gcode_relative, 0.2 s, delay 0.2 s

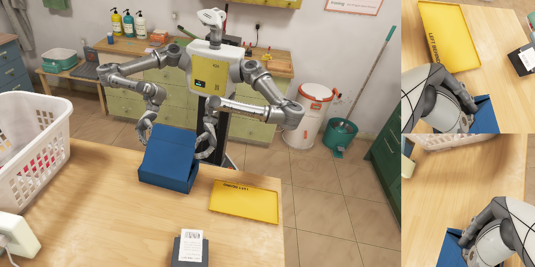R 650 -89 155, 61 62 -49, 25 -74 -63, 5, tips 16 36 134, 24 55 134, 6 61 137, -11 64 131. L 629 129 156, 72 -50 -49, -11 -77 62, 4, tips 16 -38 134, 24 -55 133, 6 -62 136, -11 -61 131. Base. Camera 1405 398 927, -74 -24 -63, -36 93 7

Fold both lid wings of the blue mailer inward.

T1 G91 G1 X-6.4 Y0.4 Z-12.6 A-0.1 B-6.6 C0.3 S0.0
T1 M100 (thumb) -1.5 -10.8 4.1
T1 M100 (index) 0.5 4.0 1.2
T1 M100 (middle) 0.2 4.7 2.4
T1 M100 (ring) 0.0 -1.1 0.0
T2 G91 G1 X-4.9 Y-1.3 Z-12.1 A0.9 B-6.6 C-0.3 S0.0
T2 M100 (thumb) -1.9 11.3 4.7
T2 M100 (index) 0.5 -4.1 1.8
T2 M100 (middle) 0.6 -3.7 1.9
